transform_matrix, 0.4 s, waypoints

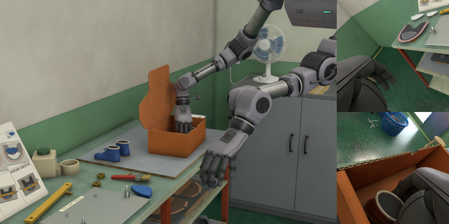R 282 -501 49, -8 -15 -98, 46 87 -17, 31, tips 15 23 124, 22 68 125, 5 69 125, -13 69 121, -31 63 110. L 688 213 197, 0 0 -100, -100 0 0, 71, tips 15 -5 124, 25 -92 126, 5 -89 125, -15 -89 122, -37 -91 108. Base. Camera 1412 1066 686, -53 -81 -26, -83 55 -1
right matrix: -0.884 0.460 -0.082 0.282 0.467 0.871 -0.153 -0.501 0.001 -0.173 -0.985 0.049; gripper: 0.031; thumb: 0.015 0.023 0.124; index: 0.022 0.068 0.125; middle: 0.005 0.069 0.125; ring: -0.013 0.069 0.121; little: -0.031 0.063 0.110
left matrix: -0.001 -1.000 -0.002 0.688 -1.000 0.001 -0.001 0.213 0.001 0.002 -1.000 0.197; gripper: 0.071; thumb: 0.015 -0.005 0.124; index: 0.025 -0.092 0.126; middle: 0.005 -0.089 0.125; ring: -0.015 -0.089 0.122; little: -0.037 -0.091 0.108
base: 0.000 0.000 0.000

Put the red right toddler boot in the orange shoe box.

right matrix: -0.883 0.461 -0.084 0.282 0.469 0.869 -0.156 -0.501 0.002 -0.177 -0.984 0.048; gripper: 0.054; thumb: 0.015 0.012 0.124; index: 0.023 0.081 0.125; middle: 0.005 0.081 0.125; ring: -0.014 0.080 0.121; little: -0.035 0.081 0.110
left gripper: 0.039; thumb: 0.015 -0.022 0.124; index: 0.023 -0.076 0.126; middle: 0.005 -0.071 0.125; ring: -0.013 -0.071 0.122; little: -0.034 -0.076 0.109
